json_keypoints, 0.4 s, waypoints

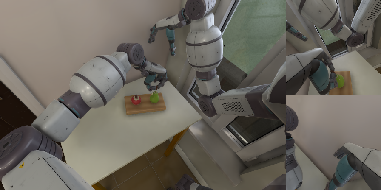R 593 -360 278, 0 0 -100, 100 0 0, 119, tips 21 -14 152, 30 130 154, 6 130 155. L 494 -232 139, -19 4 -98, 21 98 0, 0, tips 24 -42 133, 28 -70 136, 9 -56 79. Camera 229 197 723, 38 -47 -79, -72 -69 6
{"right": {"points": [592.6, -360.2, 398.1, 523.1, -360.2, 278.1, 662.1, -360.2, 278.1], "thumb": [21.3, -13.5, 151.9], "index": [30.0, 129.6, 153.6], "middle": [5.7, 130.2, 154.5]}, "left": {"points": [516.2, -237.0, 256.7, 495.7, -222.2, 139.0, 491.4, -242.0, 139.0], "thumb": [23.9, -42.1, 133.4], "index": [27.9, -69.6, 136.1], "middle": [8.9, -56.0, 79.1]}}

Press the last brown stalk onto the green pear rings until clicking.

{"right": {"points": [592.7, -360.3, 398.0, 523.2, -360.3, 278.0, 662.2, -360.4, 278.0]}, "left": {"points": [515.9, -238.9, 244.0, 495.2, -224.2, 126.2, 491.0, -243.8, 126.3], "thumb": [25.1, -51.1, 129.3], "index": [29.1, -60.9, 131.6], "middle": [8.9, -56.1, 79.1]}}
